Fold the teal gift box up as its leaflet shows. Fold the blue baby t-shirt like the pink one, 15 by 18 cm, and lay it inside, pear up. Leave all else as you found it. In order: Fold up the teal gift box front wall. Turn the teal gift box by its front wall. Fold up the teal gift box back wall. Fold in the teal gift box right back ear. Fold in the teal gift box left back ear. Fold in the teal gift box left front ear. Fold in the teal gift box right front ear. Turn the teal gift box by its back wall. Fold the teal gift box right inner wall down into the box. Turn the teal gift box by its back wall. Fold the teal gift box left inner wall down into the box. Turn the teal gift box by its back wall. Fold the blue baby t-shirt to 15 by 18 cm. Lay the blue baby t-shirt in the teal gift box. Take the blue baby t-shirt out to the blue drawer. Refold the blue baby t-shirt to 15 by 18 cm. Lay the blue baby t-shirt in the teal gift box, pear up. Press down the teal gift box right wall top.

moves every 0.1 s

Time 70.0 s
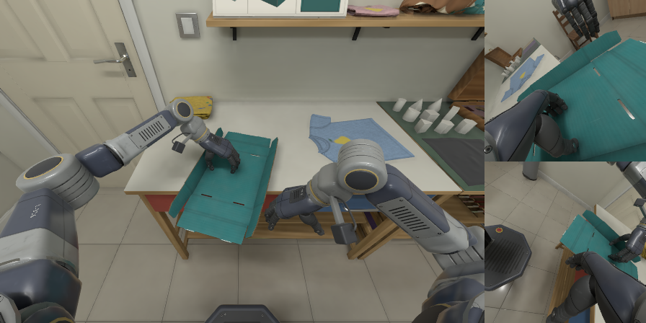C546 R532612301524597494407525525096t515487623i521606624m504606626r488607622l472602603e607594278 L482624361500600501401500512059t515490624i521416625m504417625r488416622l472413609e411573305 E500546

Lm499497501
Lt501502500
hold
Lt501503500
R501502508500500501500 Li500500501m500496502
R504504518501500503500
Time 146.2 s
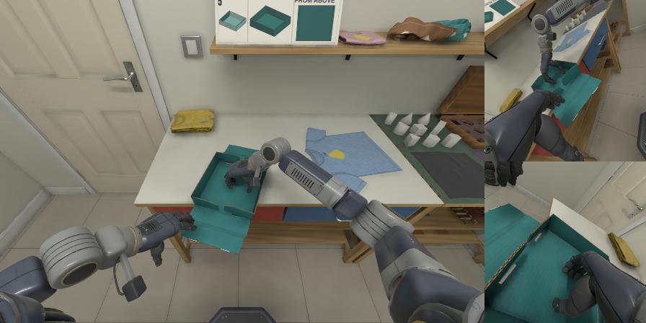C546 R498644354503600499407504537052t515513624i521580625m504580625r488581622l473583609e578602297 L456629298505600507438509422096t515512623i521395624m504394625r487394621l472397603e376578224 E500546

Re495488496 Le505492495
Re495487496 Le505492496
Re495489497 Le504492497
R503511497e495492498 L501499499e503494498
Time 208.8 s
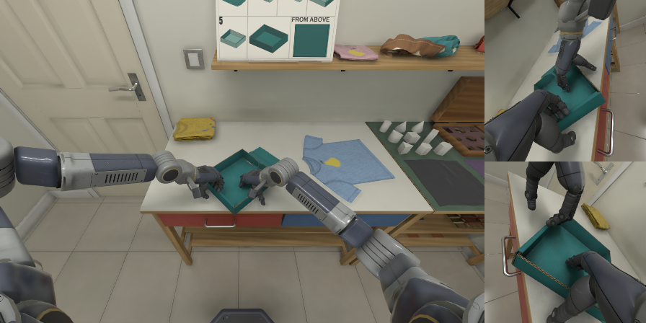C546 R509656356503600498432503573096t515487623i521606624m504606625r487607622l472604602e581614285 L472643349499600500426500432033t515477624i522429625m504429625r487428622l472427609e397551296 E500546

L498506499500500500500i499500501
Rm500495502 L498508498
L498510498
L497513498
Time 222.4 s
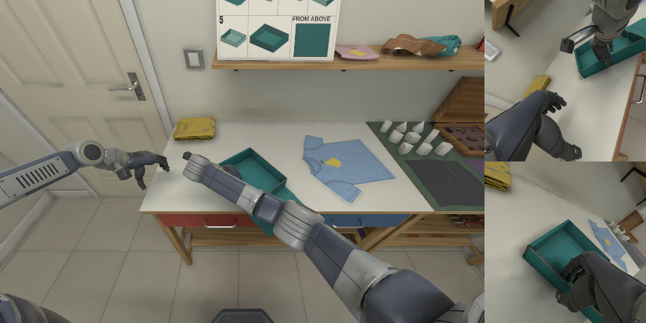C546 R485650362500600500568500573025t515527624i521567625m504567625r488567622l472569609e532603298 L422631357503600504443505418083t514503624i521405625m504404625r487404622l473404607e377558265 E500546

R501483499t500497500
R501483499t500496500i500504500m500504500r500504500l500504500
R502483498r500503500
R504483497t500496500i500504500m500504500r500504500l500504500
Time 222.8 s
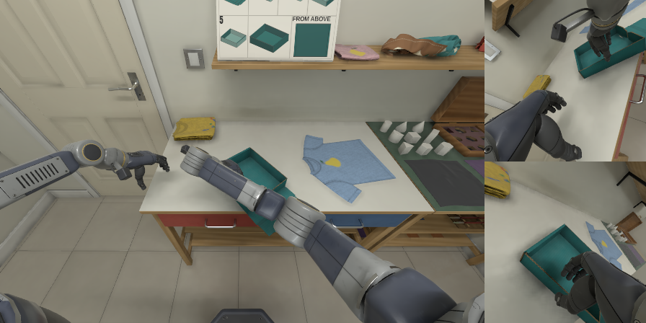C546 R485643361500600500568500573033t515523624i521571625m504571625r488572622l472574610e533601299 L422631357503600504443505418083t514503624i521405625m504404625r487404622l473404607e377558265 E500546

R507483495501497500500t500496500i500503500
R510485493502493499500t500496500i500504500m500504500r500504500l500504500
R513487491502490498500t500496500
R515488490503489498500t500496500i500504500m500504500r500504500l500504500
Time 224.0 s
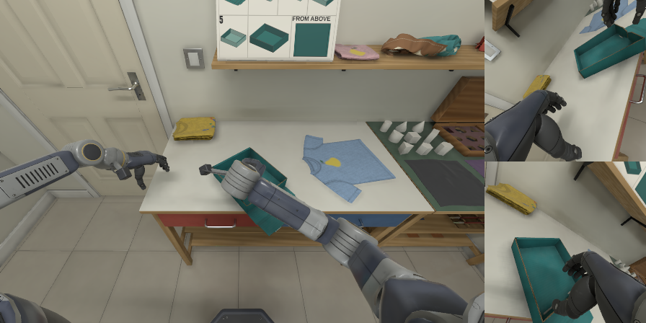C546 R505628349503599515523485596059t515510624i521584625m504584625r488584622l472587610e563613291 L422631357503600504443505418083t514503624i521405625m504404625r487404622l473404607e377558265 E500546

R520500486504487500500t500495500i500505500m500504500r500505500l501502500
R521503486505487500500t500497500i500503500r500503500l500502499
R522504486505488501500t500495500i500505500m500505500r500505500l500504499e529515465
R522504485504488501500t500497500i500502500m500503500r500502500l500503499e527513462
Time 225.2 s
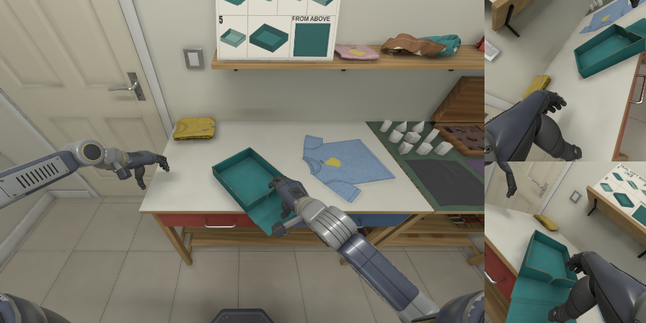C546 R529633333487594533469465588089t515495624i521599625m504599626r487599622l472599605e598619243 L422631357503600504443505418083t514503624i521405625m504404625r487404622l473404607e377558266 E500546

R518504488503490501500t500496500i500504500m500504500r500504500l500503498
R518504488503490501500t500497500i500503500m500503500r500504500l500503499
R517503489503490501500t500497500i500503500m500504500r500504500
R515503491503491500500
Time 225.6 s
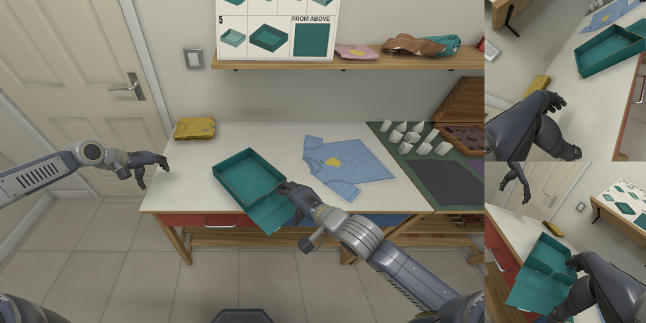C546 R537634328481592535457460581096t515491624i521604625m504603626r487604621l472602603e612605234 L422631357503600504443505418083t514503624i521405625m504404625r487404622l473404607e377558266 E500546

R509502494502495500500l500501500
hold
R500499499
hold
R501500499t500499500 L502499499i500498500m500498500r500499500l500498499
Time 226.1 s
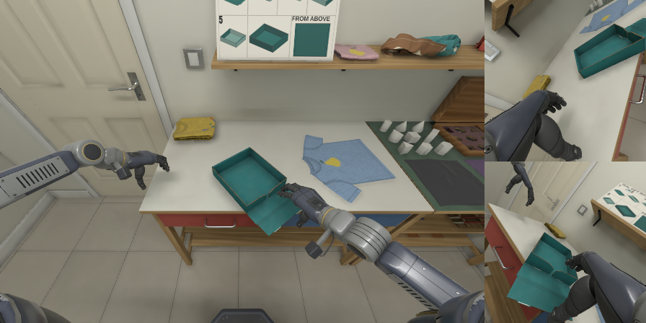C546 R538635327480592535455460579096t515490624i521604625m504604626r487604621l472601604e616600232 L422631357503600504443505418083t514503624i521405625m504404625r487404622l473404607e377558266 E500546

R503503495501499500500 L512498499500501500500
R506506491501498501500r500501500 L522497500500503500500t501502500i500498500m500498500r500498500l499497499
R508507490501498501500 L528497500500504501500
R508507489501498501500i500501500m500501500l499502499 L530496500500504501500t500503500i500498500m500498500r500497500l499496498
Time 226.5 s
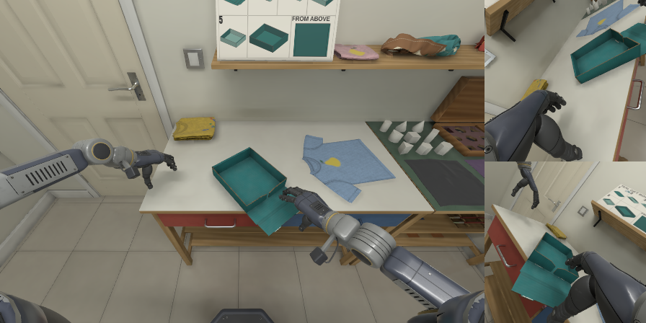C546 R540637324478591536453458578096t515490624i521604625m504604626r487605621l472601604e617596229 L430630357502600504440504420087t515504624i521402625m504402625r487402622l472402606e378556270 E500546

R508508488500497500500 L530496500500504500500l500498499
R508509488500497500500t500499500r500501500 L531497501500504500500t500502500i500498500m500497500r500497499l500498499e509492517
R508509488501497501500 L532497501500504500500e511490519
R508509488501497501500m500501500l500501499 L533496500500504500500t500502500i500498500m500497500r500497500l500498499e511493518
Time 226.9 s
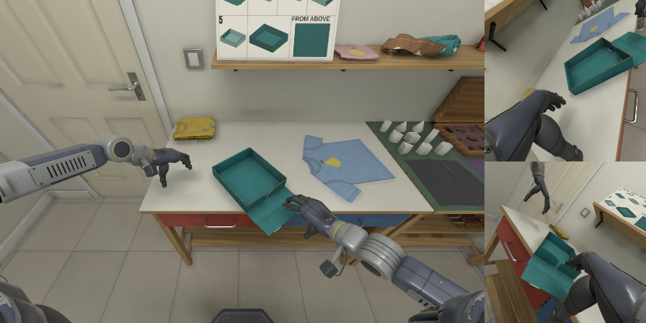C546 R543641319476590536450457575096t515489623i521603625m504605626r487606621l472603603e620589225 L443629358502600503435504424093t515507624i522399625m504399625r487399621l472400604e382553277 E500546

R508509487501497501500i500502499 L534496500500505500500e513496520
R509509487501497500500t501499500r500501500 L535496501500505500500t500502500i499498500m500497500r500498500l500498499e515495521
R509510487501497500500i500503499 L534498501500504500500m500498500e516495521
R507510487501497501500t500499500m500501500 L535499501500504500500t500502500i500498500m500498500r501498500l500499499e517498521
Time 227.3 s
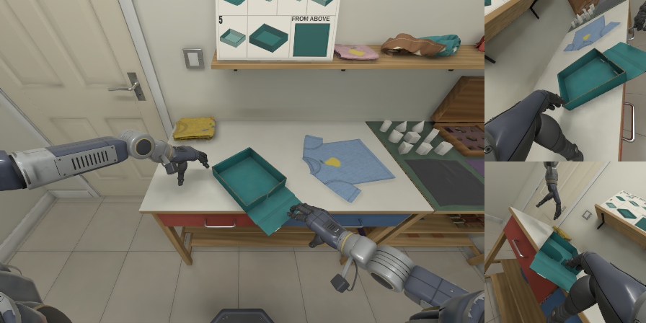C546 R547645314474590536447455572096t515488623i521602625m504605626r487607621l472601604e622582223 L458628358502600503430503429096t515509624i521397625m504396625r487396622l472398603e389550286 E500546

R505511488 L535501501500505500500e520497522
R504513489500498501500 L535504501500504501500m500499500l500498499e521500522
R502514490 L534505502499504501500m500499500e523501522
R499515491501499500500 L534507502499504501500t500501500i500497499m500499500r500499500
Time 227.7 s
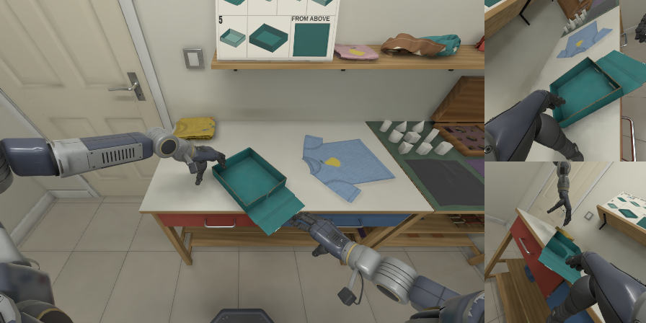C546 R549650310472589536446454571096t515488623i521605624m504606626r487607621l472601604e622580222 L474629360501600501425502434096t515511623i521397625m504395625r488395622l472397603e398549296 E500546

R497516492 L533509502500504501500m500499500
R497516492 L530510501500503500500m500499500
R497516493 L523514500499503500500
R497516494500500501500 L518518500
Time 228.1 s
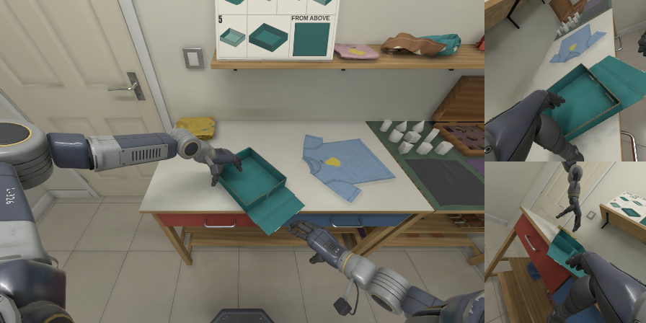C546 R548658306471589537446454570096t515488623i521605624m504606626r487607621l472601604e620585220 L487634360500600500422500438096t515512623i521395624m504394625r488394622l472396602e407553303 E500546

R497516497e491516494 L511522500500501500500e514512510
R498517500e489519494 L506525500
R499515501 L502527499
R499509501 L500526499501500500500
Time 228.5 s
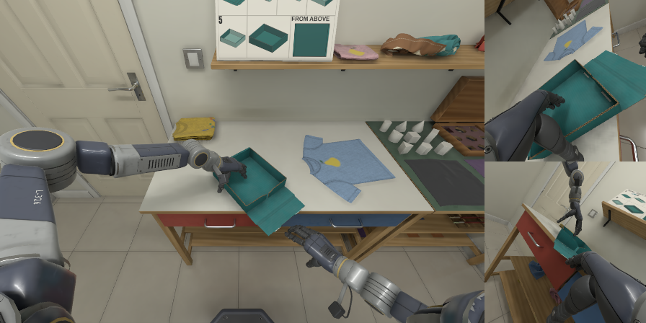C546 R547665306471588537446453570096t515488623i521605624m504606626r487607621l472601604e616592218 L490646361500600500421500438096t515512623i521395624m504394625r488394622l472396602e412560306 E500546

R499502500 L498516499
hold
hold
L500499499
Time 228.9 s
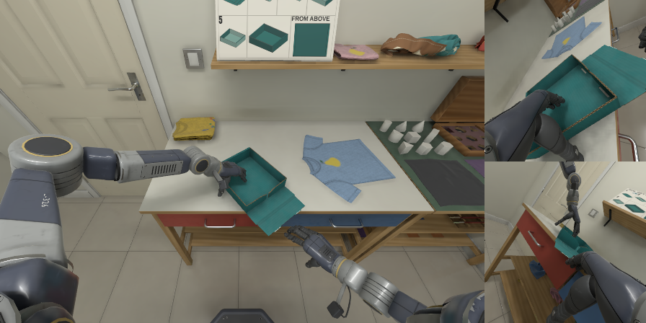C546 R547666306471588537446453570096t515488623i521605624m504606626r487607621l472601604e616592218 L490650361500600500421500438096t515512623i521395624m504394625r488394622l472396602e412562306 E500546

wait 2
L499499499
R499500499
L499499499
hold
R499499500
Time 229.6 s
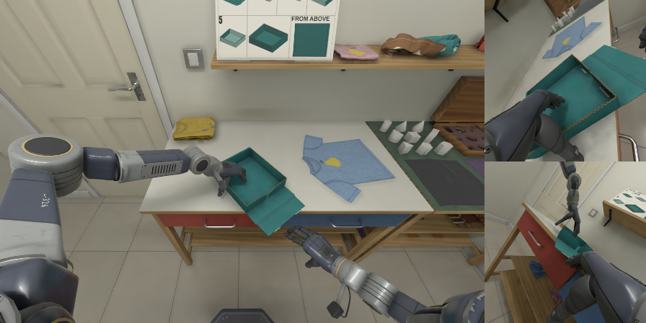C546 R547666306471588537446453570096t515488623i521605624m504606626r487607621l472601604e616592218 L490650361500600500421500438096t515512623i521395624m504394625r488394622l472396602e412562306 E500546

hold
R499501500500499499500 L499502499
R498504501 L499505499
R497505503500498499500 L499508499
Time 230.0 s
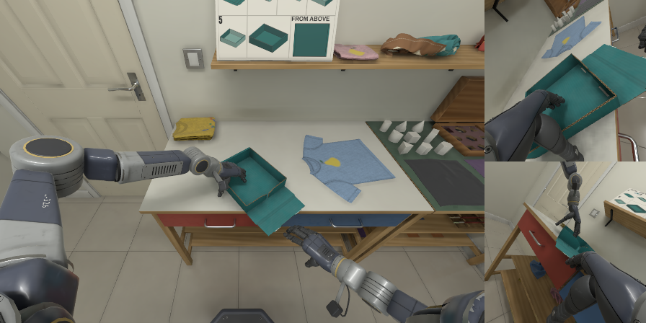C546 R546667307471589536445454570096t515488623i521605624m504606626r487607621l472601604e616593219 L490651361500600500421500438096t515512623i521395624m504394625r488394622l472396602e412563306 E500546

R497506503500498499500 L500508499
R497506503500498499500 L500508499
R497505503 L499508499
R496504504 L499508499
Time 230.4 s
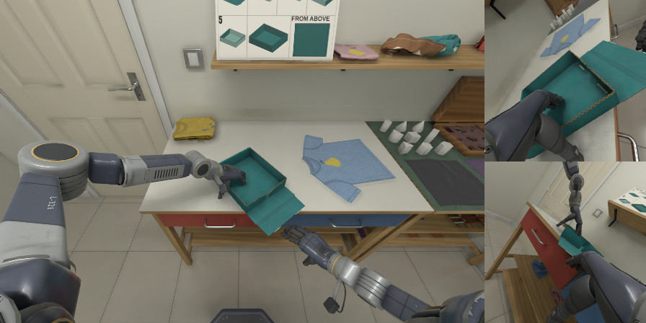C546 R545670309471589535443455568096t515488623i521605624m504606626r487607621l472601604e616595223 L490655361500600500421500438096t515512623i521395624m504394625r488394622l472396602e413566306 E500546

R496504504 L500507499e503506501
R496504504501500501500 L500506499e503505501
R496504505 L499508498499501500500e503506501
R496502504 L499509498m500498501e503506501
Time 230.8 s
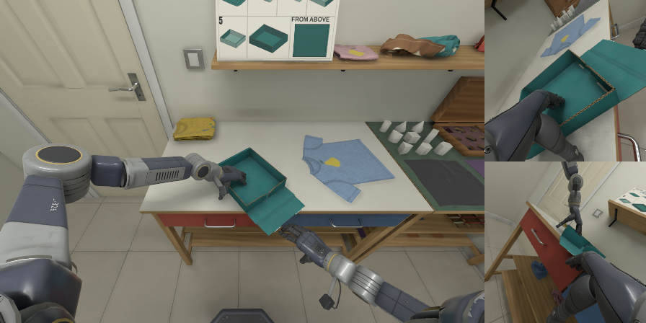C546 R543672311470588536443453568096t515488623i521605624m504606626r487607621l472601604e615598226 L490657362501600502421502439096t515512623i521395624m504395624r488394622l472396602e413568307 E500546

Le503505501
Lm500497501
R500500500
Lm499496501
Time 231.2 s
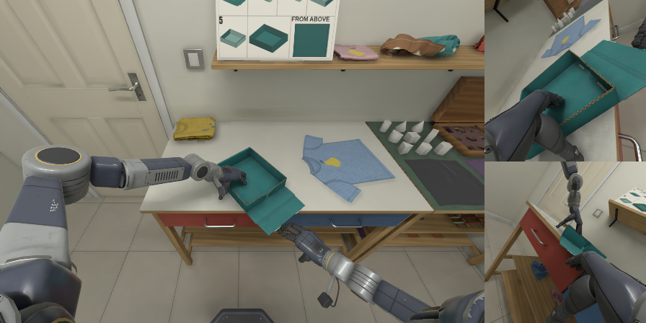C546 R543672312470588536443453568096t515488623i521605624m504606626r487607621l472601604e615598226 L490657362503600503421504439096t515512623i521395624m504396625r488394622l472396602e413568307 E500546

L499508497497500503500
R500500500 Lm499495501
R501500500
hold
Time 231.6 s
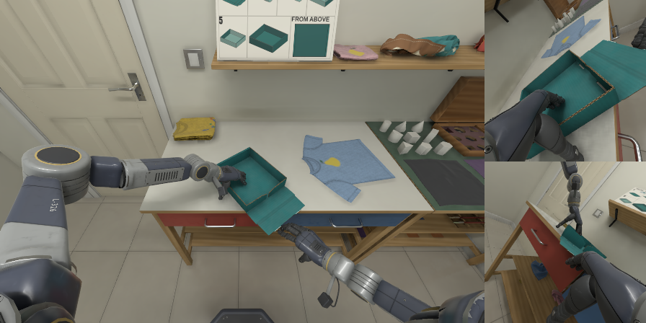C546 R543672312470588536443453568096t515488623i521605624m504606626r487607621l472601604e615598226 L490657362503600503421504439096t515512623i521395624m504395625r488394622l472396602e413568307 E500546

Lm499495502
R500500501
Lm499494501
hold
R498500503 L500509499496500504500m499493500
R495500505500501500500 L500509499495500505500
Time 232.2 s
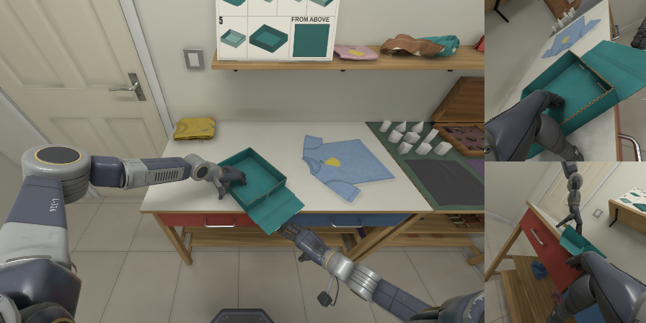C546 R543672313470588536443453568096t515488623i521605624m504606626r487607621l472601604e615598227 L490656362502600503421503439096t515512623i521395624m504395626r488394622l472396602e413568307 E500546

R494500506 L500509499494500506500
R495499507500501500500 L500509499494500506500m499492499
hold
Rm500502499
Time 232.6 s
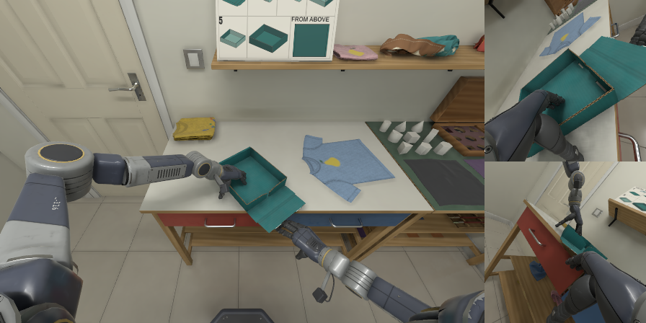C546 R541671315471588537444453568096t515488623i521605624m504605626r487607621l472601604e614601227 L490656362500600500421500438096t515512623i521395624m504389624r488394622l472396602e414567308 E500546

R499500501 L500510497496500504500
Lm499500501
Rm500502499 Lm499505502
Lm500507503
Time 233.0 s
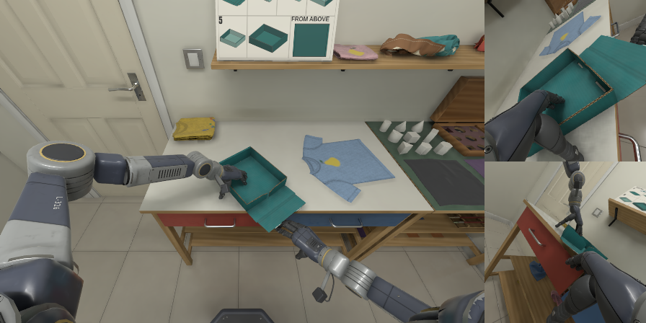C546 R541671315471588537444453569096t515488623i521605624m504606625r487607621l472601604e614601227 L490656362499600500421499438096t515512623i521394624m503385623r488394622l472396602e415567308 E500546

R499496500 Lm500509503
R498490501500501500500m501502500 Lm500510504
R498486501 Li500499500m500512504
R498485501500501500500 Lm500513504
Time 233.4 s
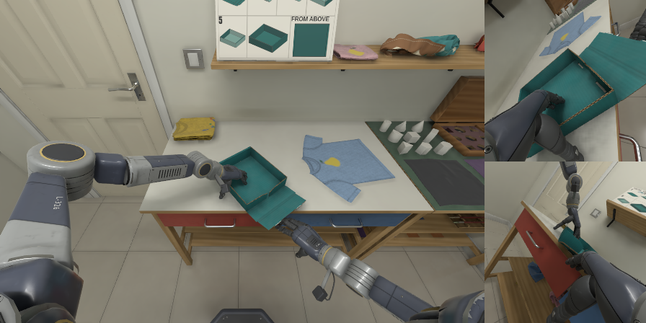C546 R540667315471588537445453569096t515488623i521605624m504607625r487607621l472601604e614600226 L491656362499600500421500438096t515512623i521394624m503386624r488394622l472396602e415567308 E500546

R498487502 L497509496m500514504
R497489503 Lm501515503
R497490503501500500500 Lm501516503
R497491503 Lm501518503
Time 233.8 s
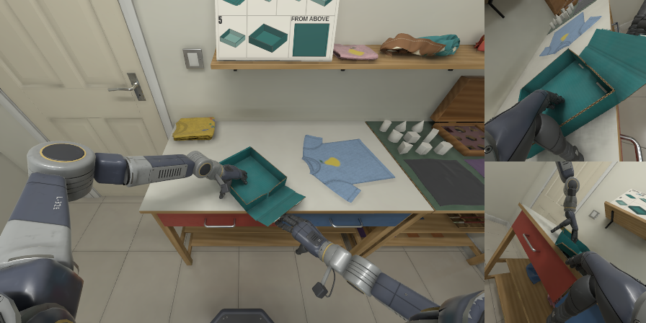C546 R539663316471588537445453569096t515488623i521605624m505606625r487607621l472601604e615598226 L491656363500600500421500438096t515512623i521394624m504387624r488394622l472396602e414567308 E500546

R497491504 Lm501519503
R497491504501500501500m499502499 Lm501519503
R496491505 Lm501520503
R494491507 Lm501521503
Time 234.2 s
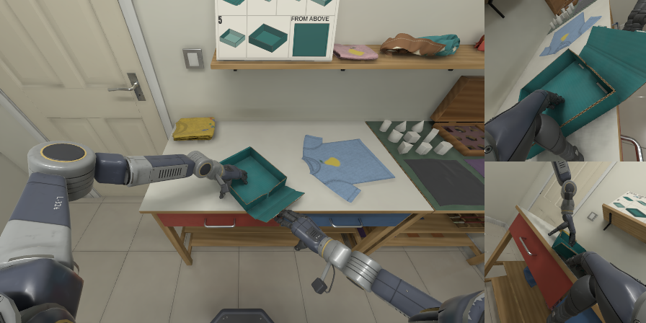C546 R538659318470587538446451569096t515488623i521605624m504606625r487607621l472601604e615598227 L491656363500600500421500438096t515512623i521394624m504389624r488394622l472396602e415567308 E500546

R493492508501500500500 Lm501522503
R493493509 Lm501521503
R493496509
R493500509500500501500 Lm500518503
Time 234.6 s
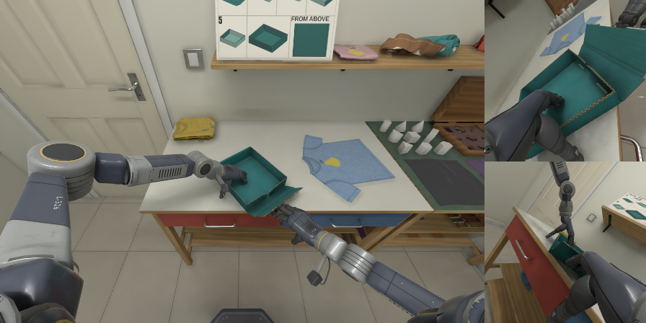C546 R536656322470587539446451568096t515488623i521605624m504607625r487607621l472601604e615599231 L491656363500600500421500438096t515512623i521394624m504396625r488394622l472396602e415567308 E500546

R493502510 Lm500516503
R493502510501500500500 Lm500514503
R493502509501500500500m500502500
R494502508 Lm500511503
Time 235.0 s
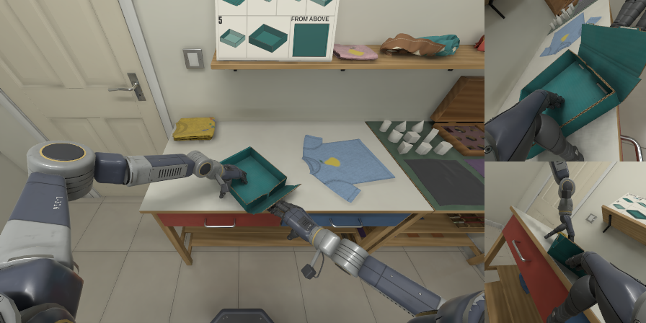C546 R533658326469586540447449567096t515488623i521605624m504606625r487607621l472601604e613603234 L491656363500600501421500438096t515512623i521394624m504398626r488394622l472396602e414567308 E500546

R495501507501500500500 Lm500510502
R495501507501500501500
R494500507 Lm500509502
R494498507 Lm500508502
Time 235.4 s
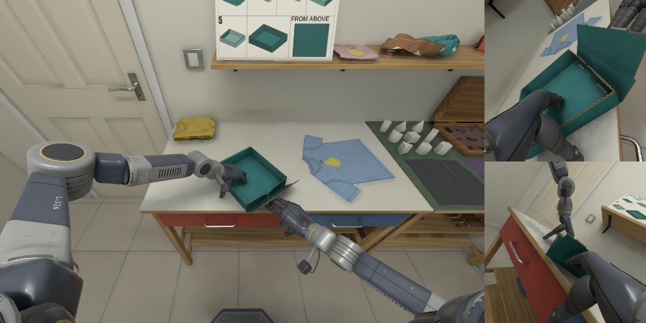C546 R531658329468585541447448567096t515488623i521605624m504606625r487607621l472601604e612605237 L491656363500600501421500438096t515512623i521394624m504398626r488394622l472396602e414567308 E500546

R494497508500500500500 Lm500507502
R495497508501500500500 Lm500506502
R495498508m499502500
R495498508500500500500 Lm500505502
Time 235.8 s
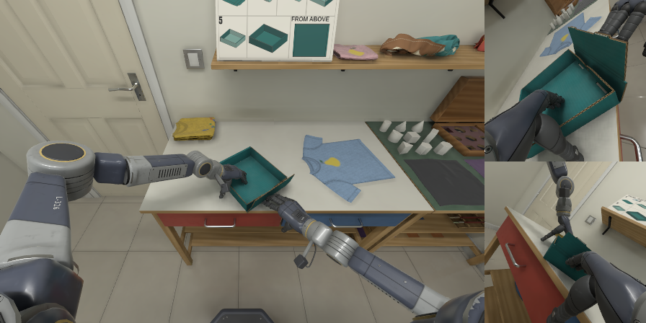C546 R529656333467584542447446566096t515488623i521605624m504607626r487607621l472601604e611606240 L491656363500600501421500438096t515512623i521394624m504397626r488394622l472396602e415567308 E500546

R495499507500500501500
R495499507 Lm499504502
R497500506501501500500
Lm499503502
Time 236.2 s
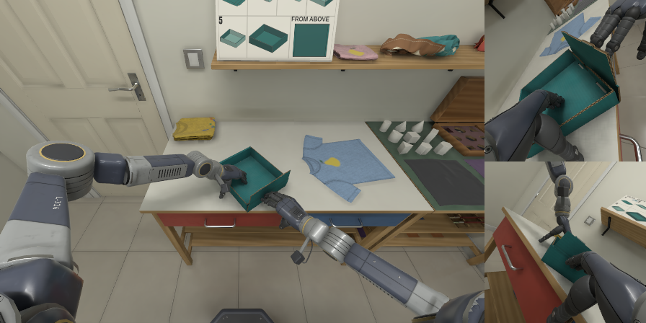C546 R527656335467584544448445566096t515488623i521605624m504605626r487607621l472601604e610608242 L491656363500600500421500438096t515512623i521394624m504396626r488394622l472396602e415567308 E500546

hold
Rm499503499 Lm499503502
R500500500499500500500 Lm499502502
R500500500499501500500m499504499
R500499501t500501500m500502499r500499500
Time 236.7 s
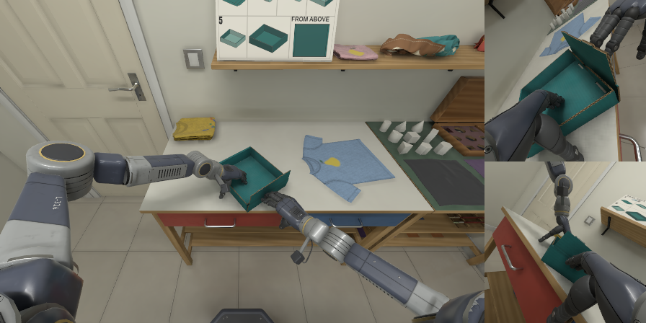C546 R528656335467584543449445566096t515488623i521605624m504606625r487607621l472601604e610608242 L491656363500600500421500438096t515512623i521394624m504396626r488394622l472396602e414567308 E500546

R500496501500502500500i500499500m500501499 Lm500501502
R501492501501501501500m500499500r500498500l500502499
R501490501502500501500t500501501r500498500 Lm500500502
R501490501502500501500t500502501i500501500m500499500r500497500l500501500
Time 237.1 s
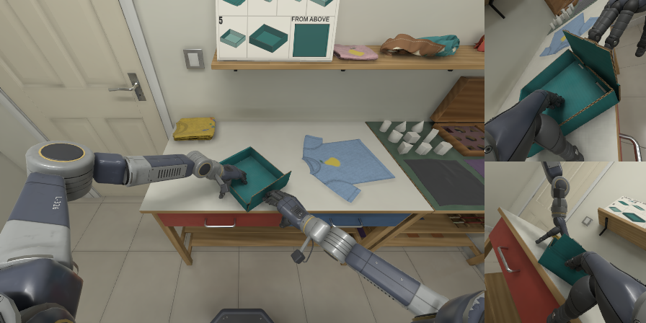C546 R528653336467583545450444566096t515489623i521600626m504602625r487605621l472602603e610608240 L491656363500600500421500438096t515512623i521394624m504395626r488394622l472396602e414567308 E500546

R501490501502500501500
R501491502502500502500t500501500m500500499r500498500 Lm499500501
R500490503t500503501m500499500l500499501 Lm499499501
R499490503501500501500t500511503i500497501m500496501r500498500l500498501
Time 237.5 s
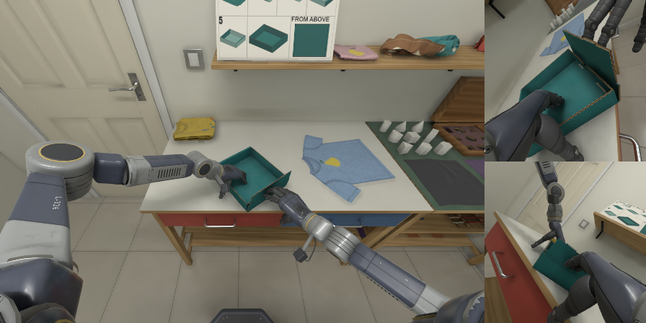C546 R528649336465581547451441564094t515491624i521599626m504601625r487602621l472602603e611607240 L491656363500600500421500438096t515512623i521394624m504395625r488394622l472396602e414567308 E500546

R497490503501500501500t500518503i500494501m500494500
R497490504501500501500t500519502i500493501m500494500r500497500l500498501 Lm499499501
R497490504502500501500t500514501i500495501m500496500r500498500
R498490504t500509500i500496500m500496500r500498500l499500500 Lm499498501
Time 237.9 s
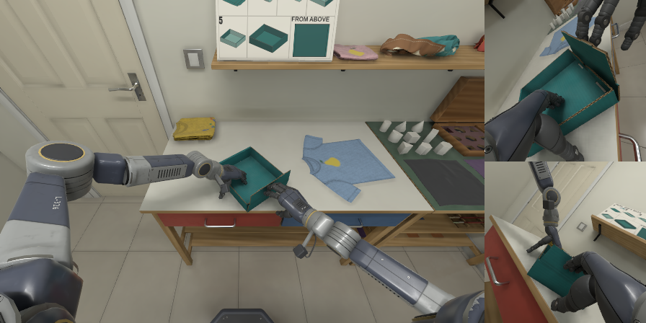C546 R527644338464579549452439563066t515511627i521592628m504594625r487598622l473598606e611607241 L491656362500600500421500438096t515512623i521394624m504395625r488394622l472396602e414567308 E500546

R497492505500500500500t500504499
R495496507498500498500r500499500l499499500
R493498509497500498500t500501499i500498499m500498500
R493498509497500498500t500484498i500509498m500502500r500499500l500499500
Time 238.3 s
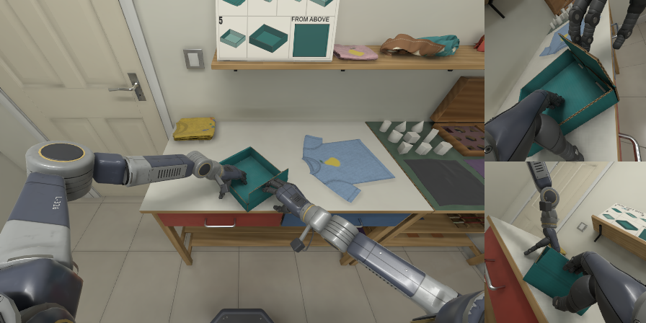C546 R525641341465581547451441564058t515516626i521588627m504591625r488595622l473594608e611606246 L491656362499600500421500438096t515512623i521394624m504394625r488394622l472396602e414567308 E500546

R494498509497500498500i500506498r500499500 Lm499498502
R494498509497500497500t500489498i500504498m500501500r500498500l499501500
R494499508496500497500t500497499i500504498r500498500 Lm499497502
R494500507495500497500t500501500i500503499m500499500l499501500
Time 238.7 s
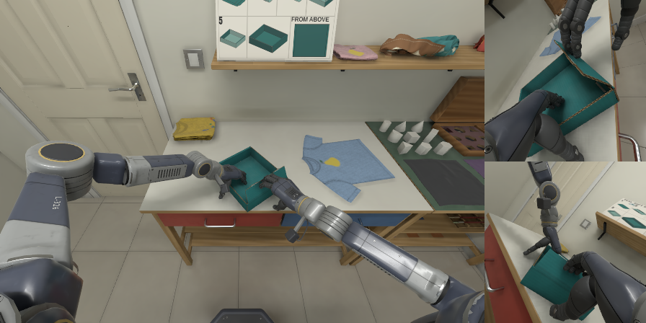C546 R523641344468584543449446567072t515502624i521588625m504590625r488593622l472592608e611605253 L490656363500600500421500438096t515512623i521394624m504394626r488394622l472396602e414567308 E500546

R495501507495500496500t500502500r500498500 Lm499497501
R495501507494500495500t500503500i500502500m500499500l500498501
R495501507494500495500r500497500
R495501507494500496500t500502500i500501500m500498500r500499500
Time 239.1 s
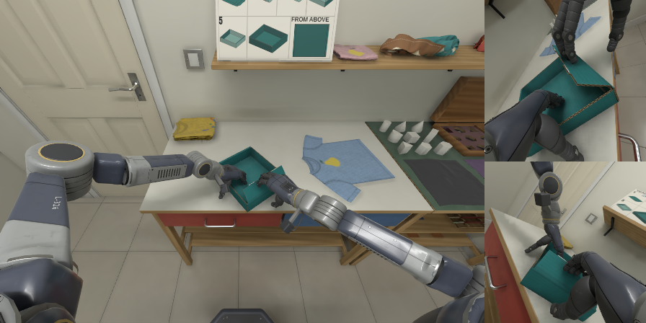C546 R521640346473589536446455571068t515504624i521586625m504588625r488591622l472591609e612600263 L490656363500600501421500438096t515512623i521394624m504394626r488394622l472396602e414567308 E500546

R495502506494500496500t500502500i501501500r500496500l500498501 Lm499496500
R495502506494500496500t500502500i501500500m500498500r500498500e498486523
R495502506494500495500t500504500i500499500r500496500l500497500e497484524
R496503506494500495500t500502500m500499500r500498500l500499500e496484523
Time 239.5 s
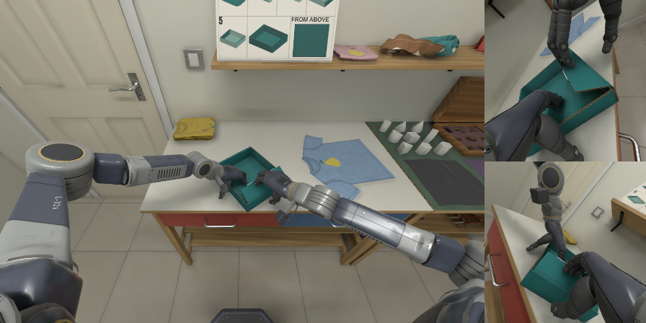C546 R520641348479594528443465574062t515507624i521583625m504585625r488588622l472588609e611594272 L490656362499600500421500438096t515512623i521394624m504394625r488394622l472396602e414567308 E500546

R496504505494500495500t500504500i500499500r500497500l500498500e496485522
R496504505494500495500t500502500i501501500m500499500l500498500e495485522
R496503505493500495500t500504500i501500500r500497500l500497500
R497503505493500495500t500509500i500496500m500498500r500496500l500497500
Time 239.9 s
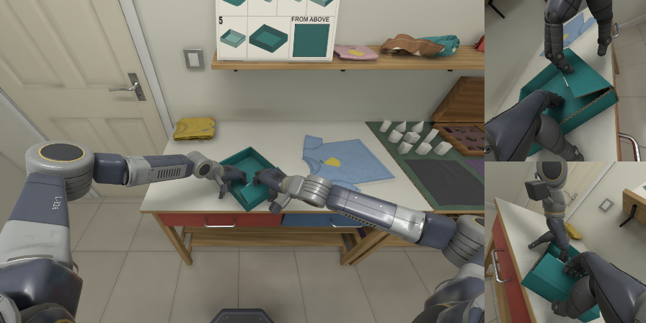C546 R518641349486597520441476577056t515510624i521580625m504583625r488585622l472586609e609587282 L490656362500600500421500438096t515512623i521394624m504394625r488394622l472396602e414567308 E500546

R497503504494500495500t500515499i500493500m500496500
R497504504494500495500t499500500i500502501m500498501
R498504503495500496500t500495500
Ri501506501
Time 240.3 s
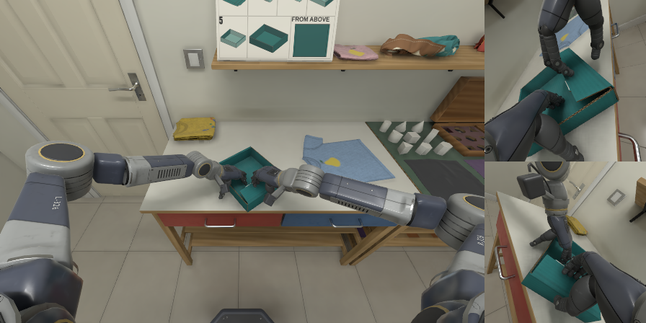C546 R517642351492599512440485579048t515516624i521577625m504580625r488581622l472584609e606581289 L491656362500600500421500438096t515512623i521394624m504394625r488394622l472396602e415567308 E500546

Ri501506500m500501500
hold
Ri500505500
hold
Ri500503500l500499500
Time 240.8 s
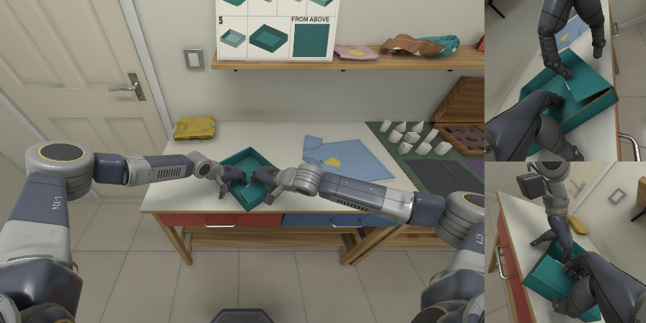C546 R517642351492599512440486579053t515513624i521581625m504581625r488581622l472584609e606581289 L490656362500600500421500438096t515512623i521394624m504394625r488394622l472396602e415567308 E500546

R500505502498501499500m500499500
R499507503496501497500t500502500i500501500m500499500r500499500l500499500
R499507503496500497500t500507500i500497500m500499500 Lm499496502
R500507502496500497500t500511499i500493500m500498500r500498500l500499500
